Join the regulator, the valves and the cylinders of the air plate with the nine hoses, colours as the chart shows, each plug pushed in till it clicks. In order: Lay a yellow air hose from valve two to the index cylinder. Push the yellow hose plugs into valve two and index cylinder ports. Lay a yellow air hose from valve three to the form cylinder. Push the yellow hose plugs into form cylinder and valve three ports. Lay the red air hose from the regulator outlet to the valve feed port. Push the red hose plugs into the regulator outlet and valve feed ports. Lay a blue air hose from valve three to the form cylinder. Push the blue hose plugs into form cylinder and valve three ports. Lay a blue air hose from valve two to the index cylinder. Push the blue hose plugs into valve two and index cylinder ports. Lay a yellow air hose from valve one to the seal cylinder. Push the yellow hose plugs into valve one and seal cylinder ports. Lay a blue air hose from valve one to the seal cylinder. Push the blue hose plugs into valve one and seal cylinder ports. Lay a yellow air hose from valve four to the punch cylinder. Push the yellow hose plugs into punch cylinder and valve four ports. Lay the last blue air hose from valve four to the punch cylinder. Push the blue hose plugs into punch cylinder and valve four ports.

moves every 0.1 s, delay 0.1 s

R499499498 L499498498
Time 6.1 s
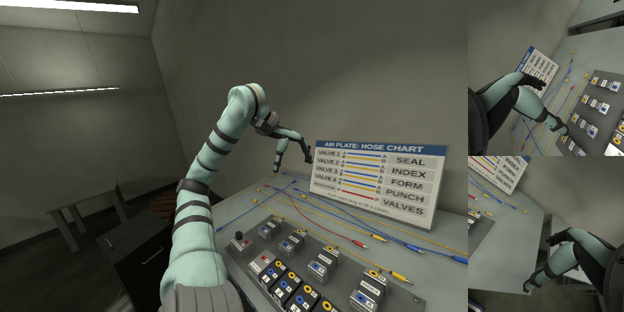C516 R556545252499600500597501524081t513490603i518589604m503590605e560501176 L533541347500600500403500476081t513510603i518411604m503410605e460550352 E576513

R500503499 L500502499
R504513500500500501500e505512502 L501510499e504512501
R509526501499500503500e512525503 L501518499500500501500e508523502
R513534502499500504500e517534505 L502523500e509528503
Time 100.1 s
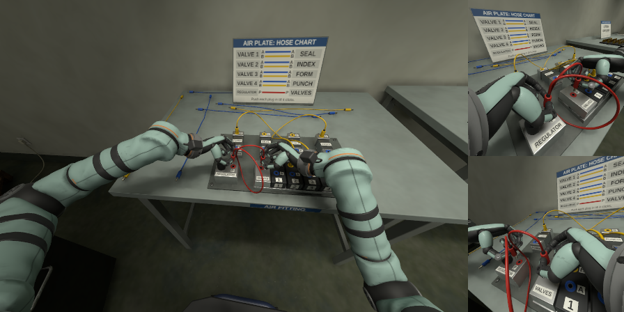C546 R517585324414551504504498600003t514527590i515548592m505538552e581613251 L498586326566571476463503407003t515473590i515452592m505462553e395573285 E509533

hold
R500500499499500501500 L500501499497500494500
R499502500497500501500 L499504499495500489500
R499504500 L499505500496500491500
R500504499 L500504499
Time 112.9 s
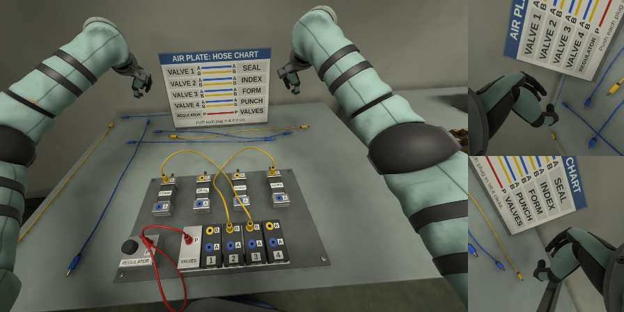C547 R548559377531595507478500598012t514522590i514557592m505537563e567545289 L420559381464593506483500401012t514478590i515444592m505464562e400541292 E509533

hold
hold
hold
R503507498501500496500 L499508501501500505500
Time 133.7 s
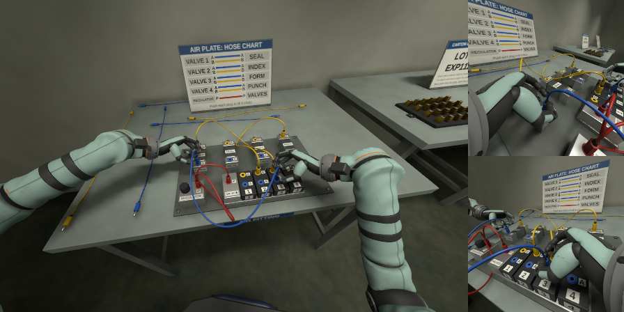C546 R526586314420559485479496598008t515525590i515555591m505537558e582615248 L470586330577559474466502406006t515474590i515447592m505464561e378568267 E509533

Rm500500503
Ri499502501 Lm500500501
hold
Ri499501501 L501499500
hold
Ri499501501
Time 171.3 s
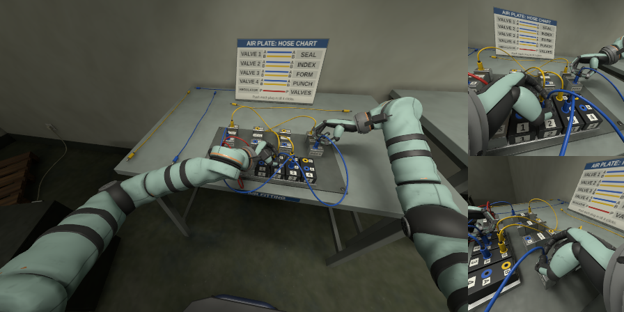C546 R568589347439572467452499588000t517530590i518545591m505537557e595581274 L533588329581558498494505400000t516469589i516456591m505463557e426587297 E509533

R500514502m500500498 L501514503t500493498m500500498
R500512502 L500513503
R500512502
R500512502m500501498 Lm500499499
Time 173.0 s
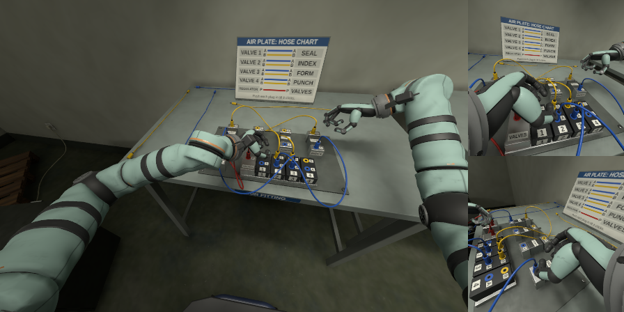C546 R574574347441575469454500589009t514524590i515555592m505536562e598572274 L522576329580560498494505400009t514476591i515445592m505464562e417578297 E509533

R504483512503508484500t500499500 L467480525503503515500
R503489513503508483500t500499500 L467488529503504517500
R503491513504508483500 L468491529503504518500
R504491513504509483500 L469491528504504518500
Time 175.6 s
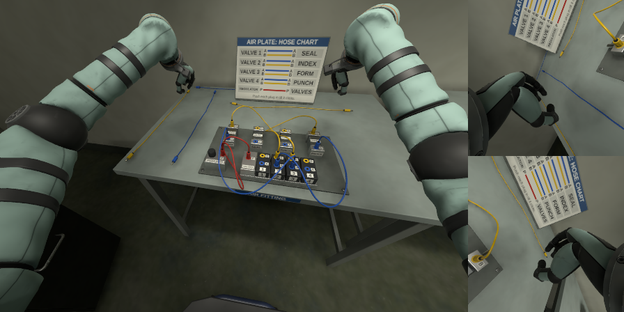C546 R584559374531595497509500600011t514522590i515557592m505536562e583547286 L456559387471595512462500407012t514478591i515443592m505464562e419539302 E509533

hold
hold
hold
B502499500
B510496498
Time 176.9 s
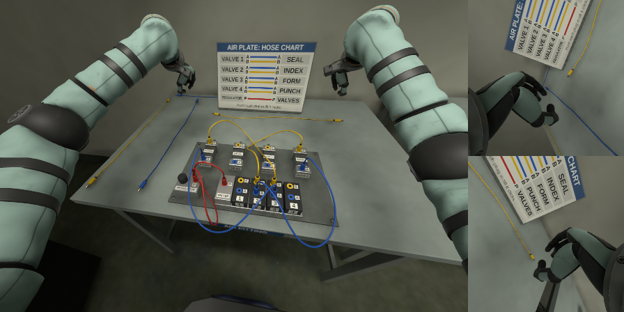C546 R585560374531595497509500600011t514522590i515557592m505536562e583547285 L456560387471595512462500407012t514478591i515443592m505464562e419539302 E509533

B548480492
B541483493
B534486494
B525490496
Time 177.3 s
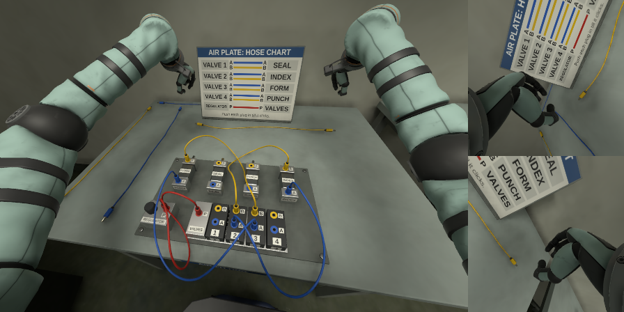C547 R584560373531595497509500600011t514522590i515557592m505536562e583547284 L456560386471595512462500407012t514478591i515443592m505464562e418539301 E509533

B514494497
hold
hold
hold
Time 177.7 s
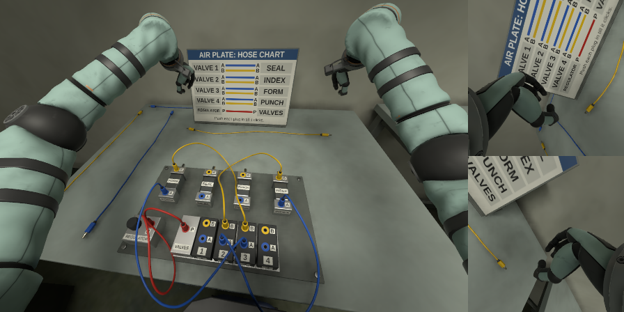C547 R584560373531595497509500600011t514522590i515557592m505536562e583547284 L456559386471595512462500407012t514478591i515443592m505464562e418539301 E508533

hold
hold
hold
hold
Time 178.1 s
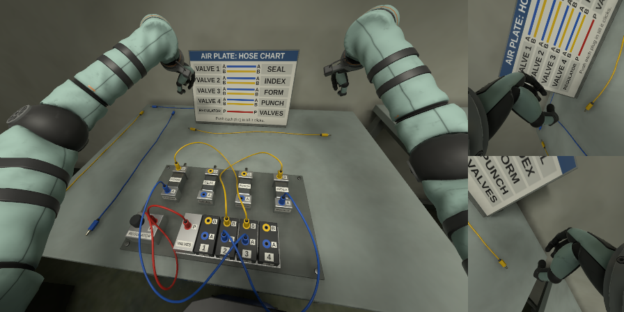C546 R585559374531595497509500600011t514522590i515557592m505536562e583547286 L456560387471595512462500407012t514478591i515443592m505464562e419539303 E509533

hold
hold
hold
R502507498500500496500 L499506500501500504500
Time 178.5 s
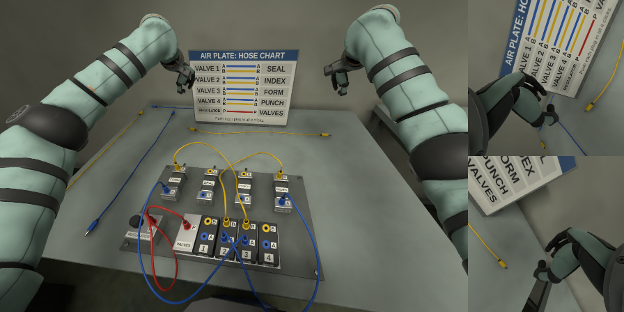C546 R585559374531595497509500600011t514522590i515557592m505536562e583547286 L456559387471595512462500407012t514478591i515443592m505464562e419539303 E509533

R504515499499500492500 L498515501503500508500
R505522499499500489500 L497522502505500511500
R506526499499500486500 L495526502506500513500
R507530499499500484500 L495530502506501514500
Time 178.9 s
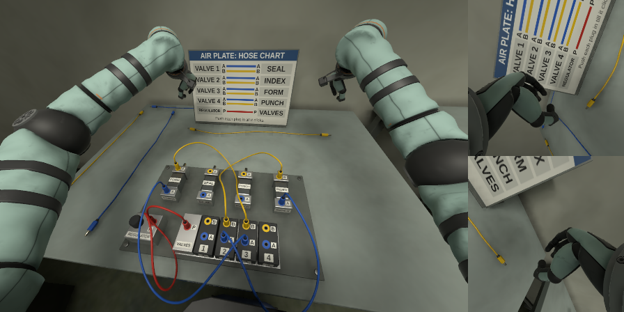C546 R586566374541591496509500600011t514522590i515557592m505536562e584551285 L455565388462591516462500407012t514478591i515443592m505464562e419542303 E509533

R507532499498500483500 L495531503506501515500
R508534499498500483500 L495533503506500516500
R508535499499500484500 L495535503506500515500
R505535499499500489500 L496536501505500511500
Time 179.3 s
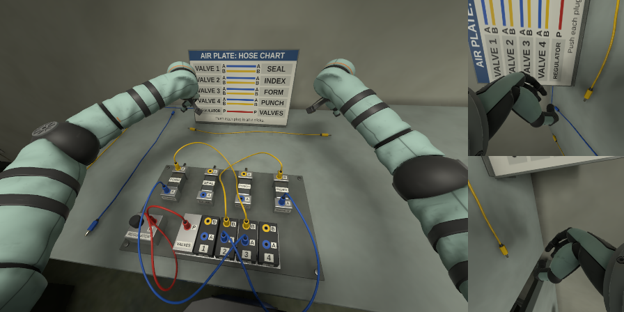C546 R590580374563578494509500600011t514522590i515557592m505536562e584559284 L452579390442578524462500408012t514478591i515443592m505464562e419549303 E509533

R503534498499500493500 L498535500503500507500
R501529498 L498528499
R500521498 L499520498
R500510497 L500510498
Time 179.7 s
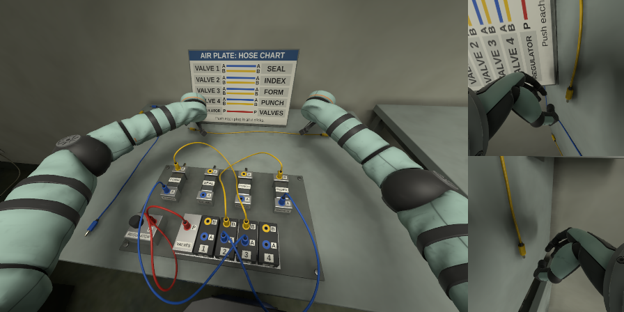C546 R592594374572569493509500600011t514522590i515557592m505536562e582566283 L450594391434570527462500408012t514478591i515443592m505464562e420557303 E509533

hold
hold
hold
hold
hold
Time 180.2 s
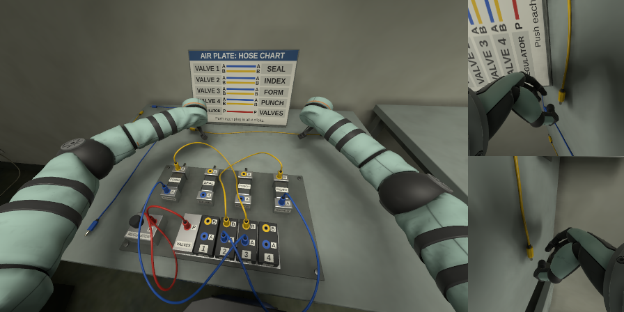C546 R592598374571570493509500600011t514522590i515557592m505536562e582568283 L450598391434570527462500408012t514478591i515443592m505464562e420559303 E509533

hold
R500498499
hold
R500497498
hold
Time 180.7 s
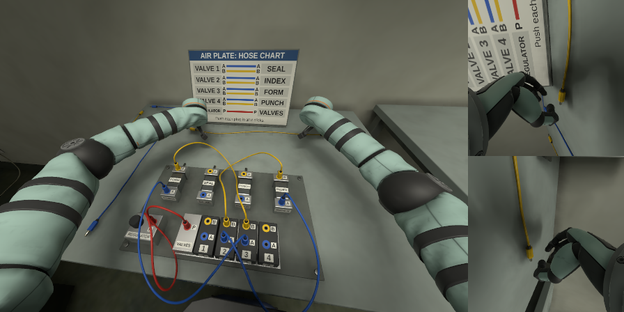C546 R592597375571570493509500600011t514522590i515557592m505536562e581568283 L450597391434570527462500408012t514478591i515443592m505464562e420559303 E509533

hold
R501503498500502499500 L500502499500499501500
R502508499500503499500 L500507499501498501500e509502503
R501510499500503499500 L501511499501497500500
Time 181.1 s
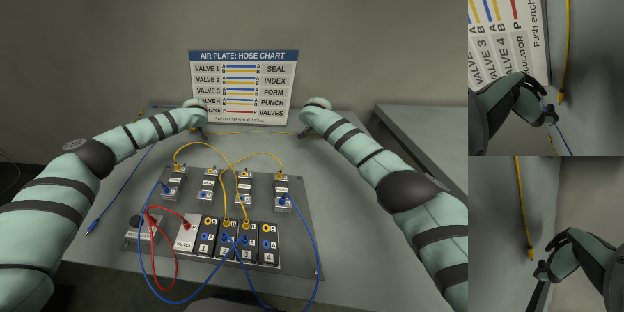C546 R593599375572569492511500599011t514522590i515557592m505536562e581568284 L450599391433569527463500407012t514478591i515443592m505464562e421559303 E509533

R500511499 L501510499
R501510498 L500509498500499500500
R500508497 L500507498
R500505497 L501505498
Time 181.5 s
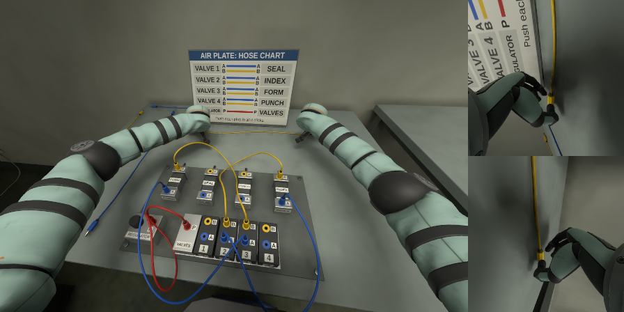C546 R593604375572568490513500599011t514522590i515557592m505536562e578569284 L450604391432569525465500406012t514478591i515443592m505464562e423561303 E509533

R500502498 L500503498
R500500498
hold
L500499499
hold
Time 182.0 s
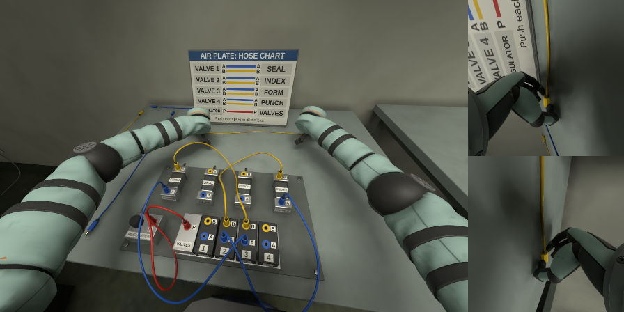C546 R593605375572569490513500599011t514522590i515557592m505536562e577570284 L450605392432569525465500406012t514478591i515443592m505464562e423562303 E509533

Rt501502500i500497500 Lt501497500i500503500
Rt500505500i500495500 Lt501495500i500505500
Rt500504500i500495500
Rt500503500i500495500 Li501505500
Ri501495500 Li501505500
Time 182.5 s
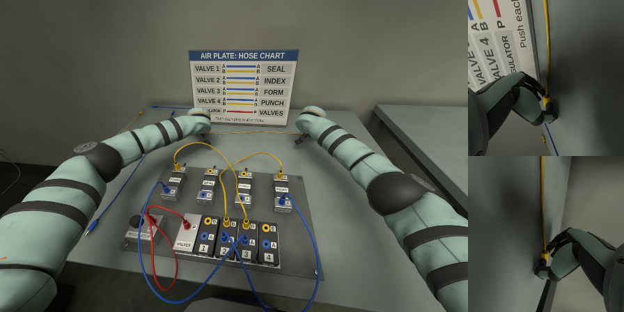C546 R593605375572569490513500599006t514526590i515552592m505536562e577570284 L450605392432569525465500406006t514474591i515447592m505464562e423562303 E509533

Rt501502500i501495500 Lt500498500i500505500
Rt500498500i500499500 Lt500498500i500503500
Rt501503498i501495497m500500499 Lt501497498i501504498
Rt501509495i502491494m500500497 Lt501492495i502509494m500500498
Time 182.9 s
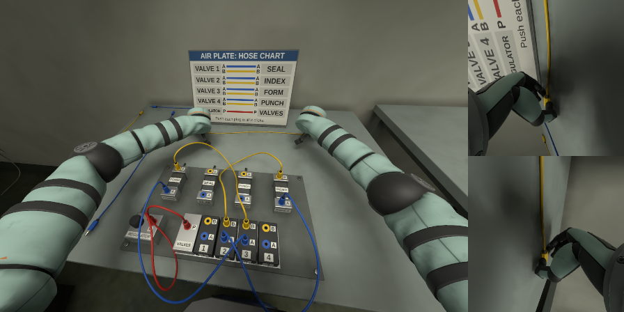C546 R593605375572569490513500599004t514526591i515549592m506536562e577569284 L450605392432569525465500406003t514473591i515451592m505464562e423562303 E509533

Rt501513493i502488492 Lt502488493i503513492m500500497
Rt501510495i502490494m500500497 Lt501489494i502512493
Rt501511494i500489493m500500497 Lt502487494i503513493m500500497
Rt502510495 Lt501491496i501510495
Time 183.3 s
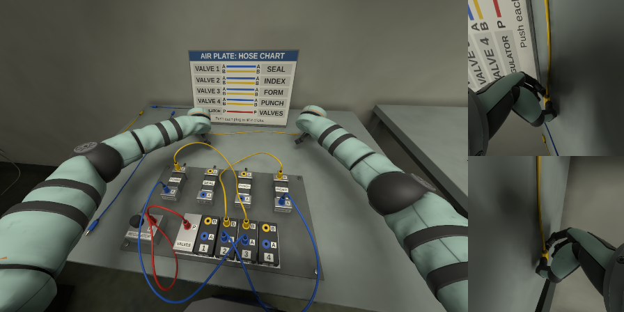C546 R593605375572569490513500599001t514528589i520548591m506536559e577569285 L450605392432569525465500406002t515472590i517451591m505464559e424562304 E509533

Rt503512495i498488493m500500497 Lt501490495i501511494m500500497
Ri496489494 Lt501494497i502508496
Lm500500497
R500498498500500500500t504510496i501489494m500500498 L500498499t501491496i502509495
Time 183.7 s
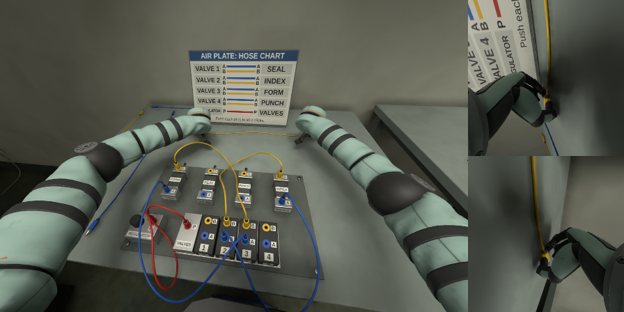C546 R593605375572569491513500599001t513528589i516548592m506536556e577570285 L450605392432569525465500406003t515473590i516452592m505464556e424562304 E509533

R500487498i502490494 L500488498t501490495i501510494m500500498
R500475498t503509496i501491495m500501498 L501476498t501488495i501511494m500499498
R495464496501501503500t502505498i499494497e504483503 L501463494499500497500t501490495i501510494
R491457495502501508500m500501499 L502456489498499492500t500494498i501506497m500499499
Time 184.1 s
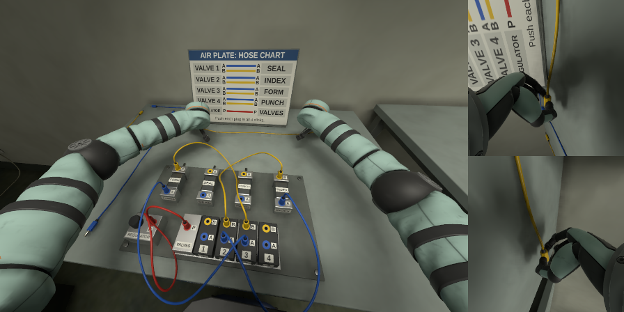C546 R592599375571569491513500599002t515528590i516548592m506537553e579568284 L451599391433570525465500406003t515473590i515452592m505463553e422560303 E509533

R486454494502501512500t501506497 L503454484497499488500t500493497i501507496
R482455494503501515500t501506498i501495497 L504455481496499485500t501492496i502508495e487478497
R479456495503501517500t501507497i502493496 L504457480495499483500t501490496i502509495
R479457494503501518500t501506498i501495497 L505456480495498483500t501489495i502510494
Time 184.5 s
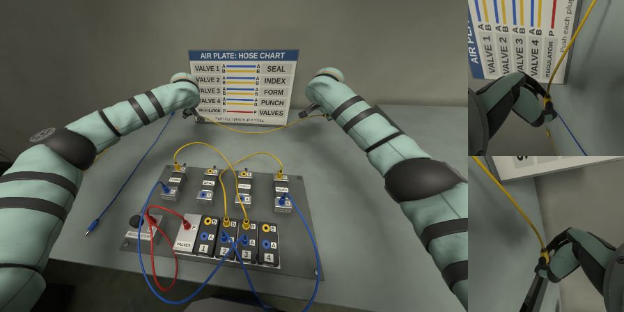C546 R585580374556582493515498599003t516527590i515548592m506538553e581561285 L452580385447582521467502406003t515473590i516452592m505462552e416551302 E509533

R480458494503501518500 L505457480494498483500t502488494i502512493
R480458494504501517500 L505457480494499482500t502487493i502513491
R480458494504501517500 L504457479495499482500
R480458494503501517500 L504457479495498483500i503513492
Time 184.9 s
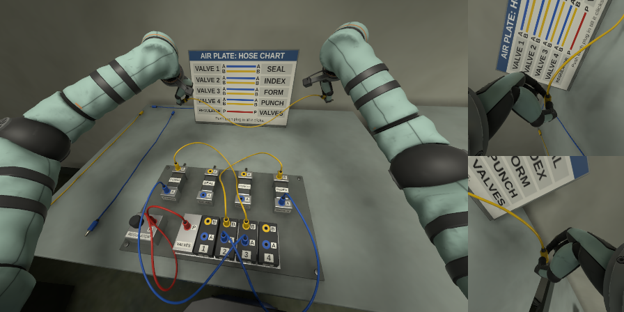C546 R575562372533595497517497599003t516527590i515548592m506538553e580553286 L455562376470595513469503405003t515473590i516452592m505462552e410543299 E509533

R482460495503501516500 L504460481495498484500
R484464495503501515500 L504464483496499485500
R487472495502500512500 L504471486497499488500t501488494i502511493
R491480496502500508500 L502479490497499492500t501493497i502508496
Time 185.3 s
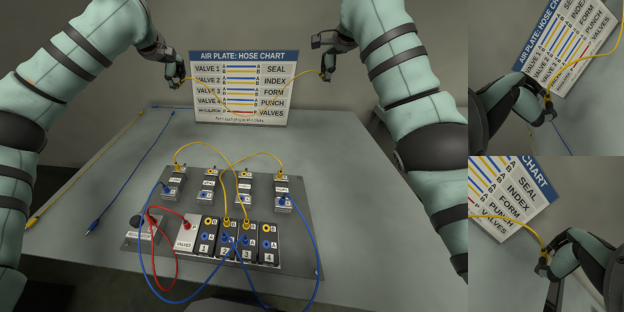C546 R567546371509600501518497598003t516527590i515548592m506538553e576544288 L458547368493600507472504404003t515473590i515452592m505462552e406536296 E509533

R495489497501500505500 L502488494t501494498i500506497
R499495498 Lt501495498i498506496
L501498499500500500500
L500498499
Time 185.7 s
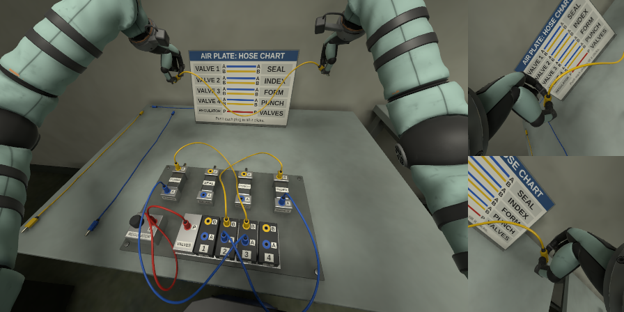C546 R565542371503600502518498598003t516527590i515548592m506538553e575541288 L458543366498600504473504404003t514473590i516452592m505462552e406533295 E509533

hold
hold
R501499497
R501500497
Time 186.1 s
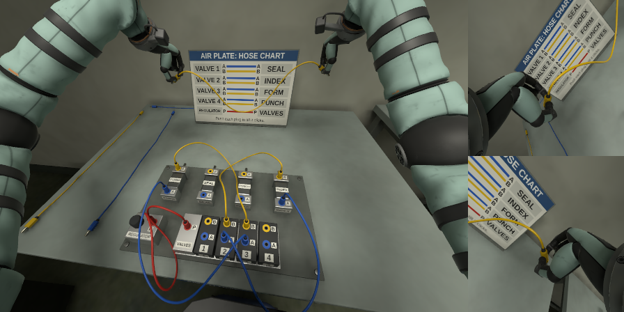C546 R565542371503600502518497598003t516527590i515548592m506538553e575541288 L458543366498600504473504404003t514473590i516452592m505462552e406533295 E509533

Rt499506498i501494497
hold
hold
hold
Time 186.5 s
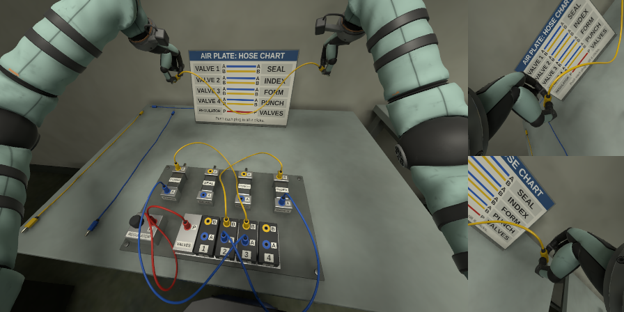C546 R565543371503600502518498598003t515527590i515548592m506538553e575541287 L458543366498600504473504404003t514473590i516452592m505462552e405533295 E509533

hold
hold
hold
B498500500
B490500500
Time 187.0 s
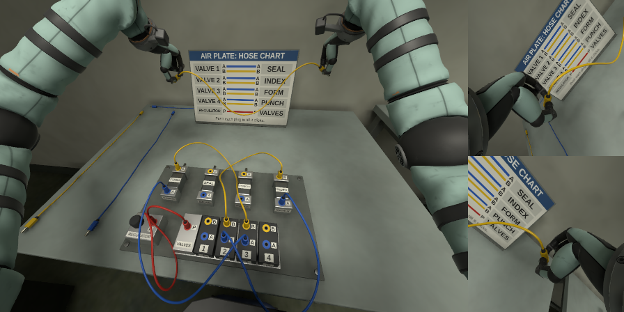C546 R565543371503600502518497598003t514527590i515548592m506538553e575541287 L458543366498600504473504404003t514473590i516452592m505462552e406533295 E509533

B477500499
B463499498
B451499498
B444499498
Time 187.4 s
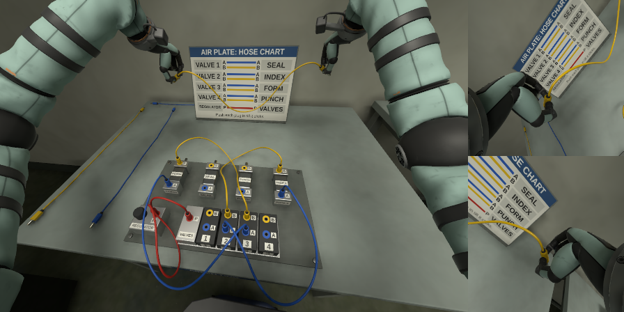C547 R565543370504600501519498598003t514527590i515548592m506538553e575541285 L458543365498600504473503404003t514473590i516452592m505462552e405533292 E509533

B441499498
B442499498
B448499498
B457499498
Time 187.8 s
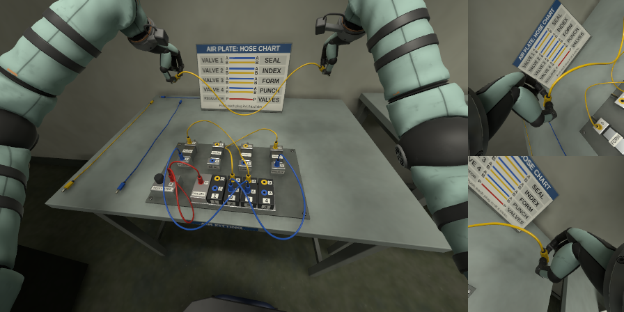C546 R565542371503600502518497598003t514527590i515548592m506538553e575541288 L458542366498600505473504404003t514473590i516452592m505462552e406533296 E509533

B469499499
B483500499
hold
hold
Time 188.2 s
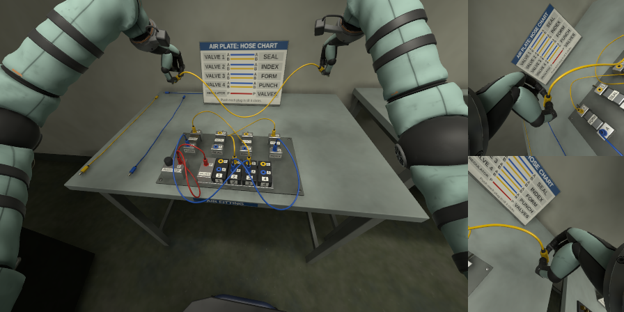C546 R565543372503600502518497598003t514527590i515548592m506538553e575541290 L458542368498600505473504404003t514473590i516452592m505462552e406534298 E509533

hold
hold
hold
hold
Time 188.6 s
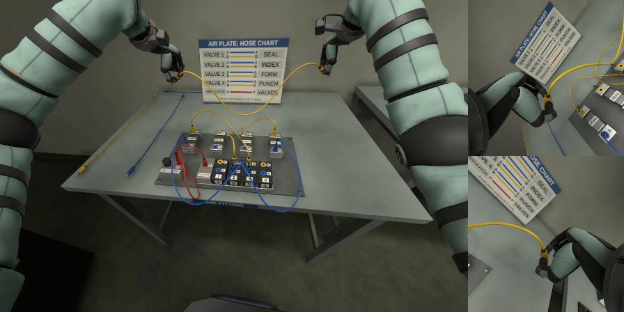C547 R565543371503600502518498598003t514527590i515548592m506538553e575541286 L458543366498600504473503404003t514473590i516452592m505462552e405533294 E509533

Lt502494498
hold
hold
hold
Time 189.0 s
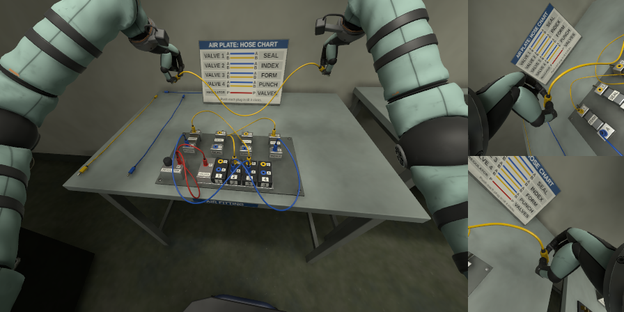C546 R565543371503600502519498598003t514527590i515548592m506538553e575541288 L458543367498600504473504404003t515473590i516452592m505462552e406533296 E509533

hold
hold
hold
R489501498501500504500 L505501494499500496500
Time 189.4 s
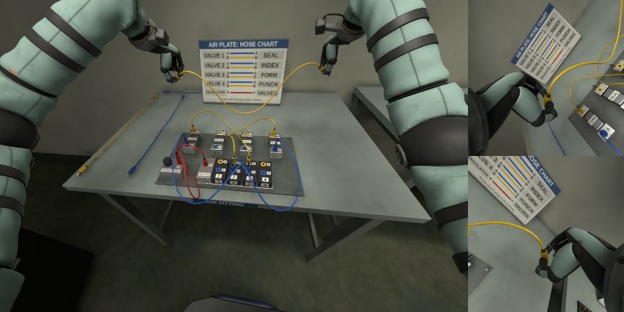C546 R565543371503600502518497598003t514527590i515548592m506538553e575541288 L458543366498600504473504404003t516473590i516452592m505462552e405533295 E509533

R476504498502500508500 L510504488497499491500
R465506498503501512500 L514506482496499487500
R456507498503501515500 L516507478496499484500
R452508498504500516500 L518509476495499482500
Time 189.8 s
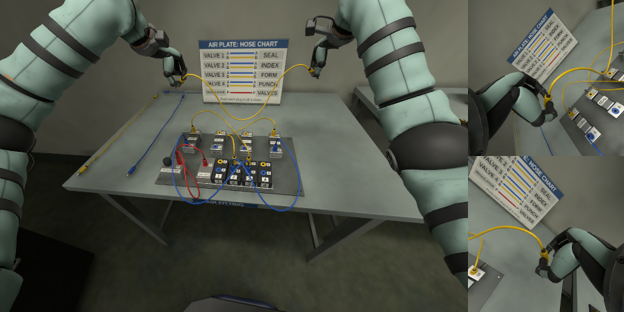C546 R555545371493600505519497598003t514527590i515548592m506538553e573545288 L462545362510600501474503404003t516473590i516452592m505462552e402535294 E509533

R451509498504500517500 L519509476495498481500t501492496i501508495
R451509498504501518500t502507497i502493496 L520510476495498481500t501490496i501509495
R451510498504501518500i501494496 L520510476494499482500t501489495i502510494
R451510498504500517500t501508496i501492495 L520510476494499482500t501488494i502511493
